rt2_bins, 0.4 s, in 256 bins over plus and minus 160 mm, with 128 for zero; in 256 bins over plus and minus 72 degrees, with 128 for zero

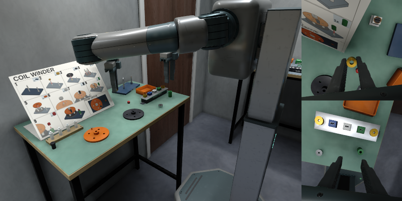R 394 -8 125, 0 0 -100, 1 -100 0, 48. L 615 218 94, 0 0 -100, 50 -87 0, 25. Base. Camera -195 936 514, 55 -72 -43, -80 -60 -3

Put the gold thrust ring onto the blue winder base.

0 128 128 128 128 128 128 159 169 69 142 128 128 106 255 128 128 128
